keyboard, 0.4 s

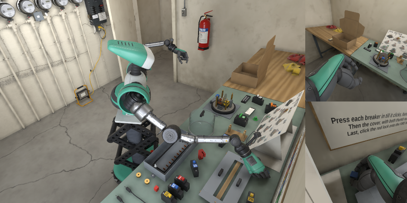R 493 898 601, 60 80 5, 10 -1 -99, 16, tips 16 25 124, 15 69 125, 6 44 75, -10 40 66, -21 39 60. L 205 668 1522, 10 70 -70, -99 -1 -15, 15, tips 15 -26 125, 15 -68 126, 6 -43 74, -10 -40 66, -21 -39 59. Base. Camera 912, -5 57 82, 100 9 0

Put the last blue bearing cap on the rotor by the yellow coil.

R> d1 f3 s2 x6 thumb 0 7 0 index 0 -4 -1
